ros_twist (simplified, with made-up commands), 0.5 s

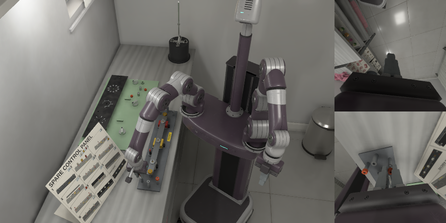R 459 -216 908, -19 -10 -98, 46 -89 0, 15. L 289 331 1143, 21 0 -98, 0 100 0, 0. Base. Camera 1127 557 2309, -55 -47 -69, -63 78 -3

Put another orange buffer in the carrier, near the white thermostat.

right_twist: {linear: {x: 0.001, y: -0.003, z: -0.019}, angular: {x: 0.00, y: 0.00, z: 0.00}}
right_gripper: {position: 0.012}
left_twist: {linear: {x: 0.000, y: 0.000, z: 0.000}, angular: {x: 0.00, y: 0.00, z: 0.00}}
left_gripper: {position: 0.000}
cmd_vel: {linear: {x: 0.000, y: 0.000}, angular: {z: 0.000}}
